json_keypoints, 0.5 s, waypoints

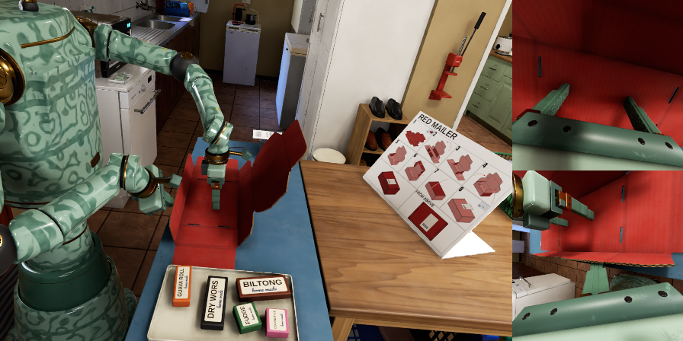R 372 -102 60, 36 56 -75, 25 -83 -50, 0. L 492 16 15, 6 0 -100, 0 -100 0, 100. Base. Camera 522 -878 628, 8 86 -50, 99 -2 12
{"right": {"points": [328.4, -168.6, 149.3, 369.6, -93.4, 64.8, 374.6, -110.0, 54.8]}, "left": {"points": [485.0, 15.9, 135.1, 491.8, -43.4, 15.1, 491.8, 76.1, 15.5]}, "base": [0.0, 0.0, 0.000]}

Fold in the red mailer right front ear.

{"right": {"points": [347.6, -221.3, 139.3, 363.5, -156.5, 39.0, 363.9, -174.1, 29.7]}, "left": {"points": [455.4, 22.5, 184.3, 456.1, -19.3, 63.4, 479.1, 66.3, 66.4]}, "base": [-0.1, 0.1, 0.000]}
